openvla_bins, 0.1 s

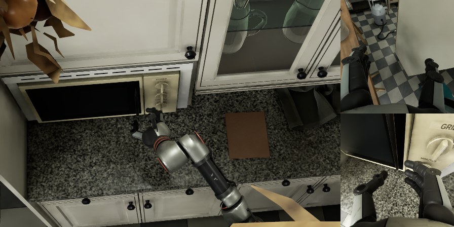R -87 21 1778, -40 -47 79, 89 -42 20, 38, tips 0 -31 145, 23 24 147, 0 24 147, -23 24 147. L -814 82 1574, 32 -43 85, 91 39 -14, 126, tips 0 76 145, 23 -74 147, 0 -74 147, -23 -74 147. Camera 1851, 2 -38 -93

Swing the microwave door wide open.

128 128 128 128 128 128 63 128 126 130 128 131 129 128 131 129 128 131 129 128 128 128 128 128 128 255 128 128 128 128 128 128 128 128 128 128 128 128
